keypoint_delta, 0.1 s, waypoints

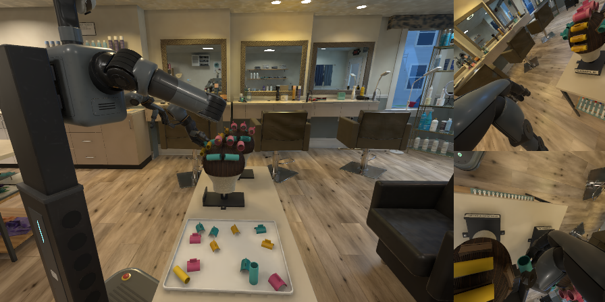R -103 293 1071, 87 38 -32, -10 77 63, 17, tips 16 29 123, 25 63 125, 6 61 125, -13 42 57. L -394 236 1266, 0 100 0, -51 0 -86, 96, tips 17 13 122, 29 -106 123, 6 -107 125, -18 -107 121. Base. Camera 568, 0 30 95, 100 1 0

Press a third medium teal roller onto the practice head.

R533512501494506496500484479t505536483i498480492m500481490r500499501 L499500501 B500500500
